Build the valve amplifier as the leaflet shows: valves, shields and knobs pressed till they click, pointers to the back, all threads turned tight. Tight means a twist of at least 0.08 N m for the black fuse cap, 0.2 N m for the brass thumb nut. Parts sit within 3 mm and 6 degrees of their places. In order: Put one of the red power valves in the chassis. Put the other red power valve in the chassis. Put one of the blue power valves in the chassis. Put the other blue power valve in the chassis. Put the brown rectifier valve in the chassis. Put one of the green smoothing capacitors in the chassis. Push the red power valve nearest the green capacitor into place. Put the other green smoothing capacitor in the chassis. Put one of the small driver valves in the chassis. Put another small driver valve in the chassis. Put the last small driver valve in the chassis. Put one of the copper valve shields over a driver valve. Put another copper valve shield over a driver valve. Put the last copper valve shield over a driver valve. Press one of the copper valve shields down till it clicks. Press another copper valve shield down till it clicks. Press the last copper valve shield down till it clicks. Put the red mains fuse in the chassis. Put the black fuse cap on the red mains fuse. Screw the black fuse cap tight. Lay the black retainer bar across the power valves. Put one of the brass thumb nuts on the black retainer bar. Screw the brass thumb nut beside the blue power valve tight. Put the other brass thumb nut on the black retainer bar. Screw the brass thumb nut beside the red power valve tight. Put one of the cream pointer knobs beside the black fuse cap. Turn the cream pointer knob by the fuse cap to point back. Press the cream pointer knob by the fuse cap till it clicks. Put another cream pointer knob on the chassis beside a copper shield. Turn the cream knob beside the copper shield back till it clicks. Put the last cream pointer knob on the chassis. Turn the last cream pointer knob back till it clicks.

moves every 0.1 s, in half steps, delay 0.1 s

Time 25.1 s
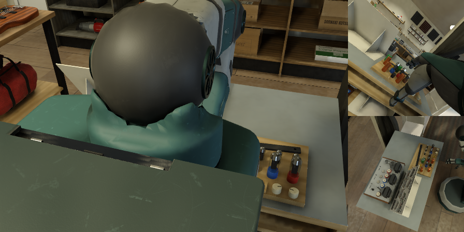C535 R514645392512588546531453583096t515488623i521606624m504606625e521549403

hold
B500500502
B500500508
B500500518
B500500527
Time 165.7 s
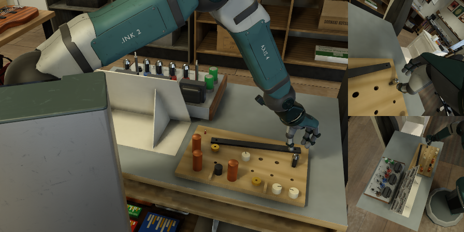C535 R590658438500600500594500534034t515522624i523571626m507572625e516534408

hold
R499520502
R499540502
R499552502
R500552500
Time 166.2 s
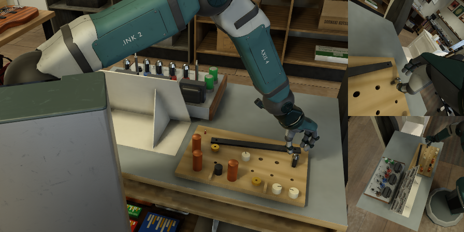C535 R590662439500600500594500535034t515522624i523571626m507572625e517537408

R500536500
R498516499
R500504500
hold
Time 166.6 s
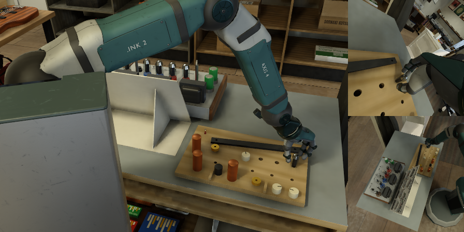C535 R590670439500600500594500535034t515522624i523571626m507572625e519543409

hold
Rt500506500i500494500m500494500
Rt500502500i500498500m500499500
Rt501505499i500497499m500498499
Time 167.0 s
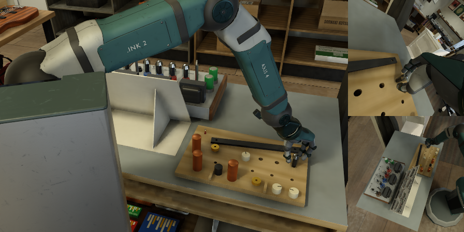C535 R590670439500600500594500535029t515525624i524568626m507569625e519543409

Rt500503500i500494500m500495500
Rt500508500i500495500
Rt500502501i500496500
Rt500503501i500496500m500495500
Rt500501500i500498500m500498500
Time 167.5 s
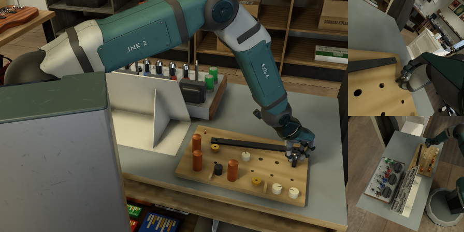C535 R590670439500600500594500535018t515531624i524563625m507564625e519543409

Rt500503499m500499499
Rt501507498i500498499m500498499
Rt501509497i499496498m500497498
hold
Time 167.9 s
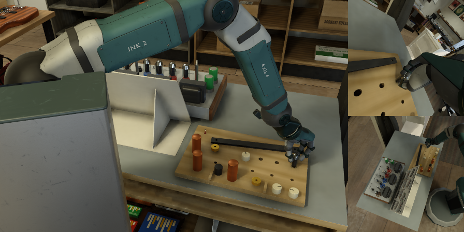C535 R590670439500600500594500535016t515531624i524562626m507562625e519543409

Rt501509498i499494499m499495499
hold
Rt500508498
R500496500m500496498
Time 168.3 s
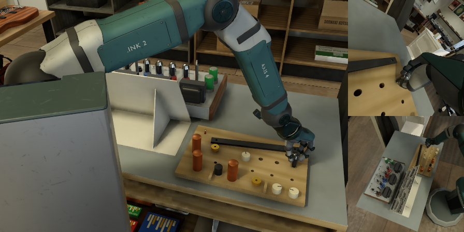C535 R590670439500600500594500535014t515532624i524561626m506561625e519543409

R499484502
R495466506
R482446525500496500500
R468432545500490500500
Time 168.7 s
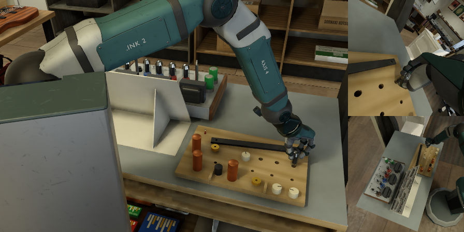C535 R589666439500600500594499535014t515532624i524561626m506561625e518540409

R457432564499486502500
R449440576499484502500
R446448583500482500500
R445452585500482500500
